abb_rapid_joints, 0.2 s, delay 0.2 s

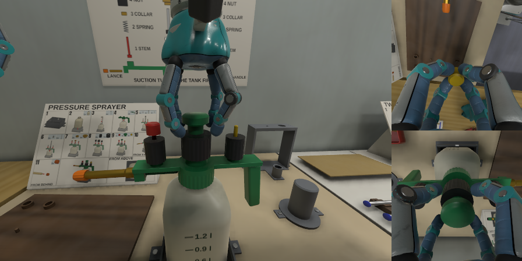R joints 103 32 -77 104 -75 85 -134, 363 -12 272, -1 0 -100, 68 73 -1, 51, tips 0 -33 123, 32 0 123, 0 32 123, -32 0 123. L joints 99 76 -69 131 -64 91 -47, 320 230 331, -1 0 -100, -57 -82 0, 14, tips 0 12 123, 13 0 122, 0 -15 123, -14 0 122. Torso joints 433. Base. Head -2 17. Camera 170 -3 321, 95 -4 -30, -4 -100 0
T_ROB_R: MoveAbsJ [103.3,31.5,-77.3,103.5,-75.3,85.2,-134.4], vmax, fine, tool0;
T_ROB_R: g_MoveTo 51.1;
T_ROB_R: Set_thumb [0.0,-32.7,122.7];
T_ROB_R: Set_index [32.0,0.0,123.1];
T_ROB_R: Set_middle [0.0,31.9,123.0];
T_ROB_R: Set_ring [-32.2,0.0,123.3];
T_ROB_L: MoveAbsJ [98.6,75.7,-68.9,130.8,-64.4,91.1,-47.0], vmax, fine, tool0;
T_ROB_L: g_MoveTo 13.5;
T_ROB_L: Set_thumb [0.0,12.0,123.0];
T_ROB_L: Set_index [13.3,0.0,122.3];
T_ROB_L: Set_middle [0.0,-14.9,122.7];
T_ROB_L: Set_ring [-13.8,0.0,122.3];
Set_torso [433.3];
Set_base [0.0,0.0,0.0];
Set_head [-2.2,17.2];

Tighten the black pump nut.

T_ROB_R: MoveAbsJ [102.4,31.0,-78.5,103.9,-76.6,84.0,-142.2], vmax, fine, tool0;
T_ROB_R: g_MoveTo 51.5;
T_ROB_R: Set_thumb [0.0,-32.8,122.7];
T_ROB_R: Set_index [31.7,0.0,123.1];
T_ROB_R: Set_middle [0.0,32.1,122.7];
T_ROB_R: Set_ring [-32.7,0.0,123.1];
T_ROB_L: MoveAbsJ [98.7,75.7,-68.8,130.8,-64.3,91.1,-47.0], vmax, fine, tool0;
T_ROB_L: g_MoveTo 0.1;
T_ROB_L: Set_thumb [-1.0,-3.1,114.8];
T_ROB_L: Set_index [-4.7,-3.0,112.2];
T_ROB_L: Set_middle [-5.0,8.1,108.7];
T_ROB_L: Set_ring [8.2,-3.0,109.2];
Set_torso [432.4];
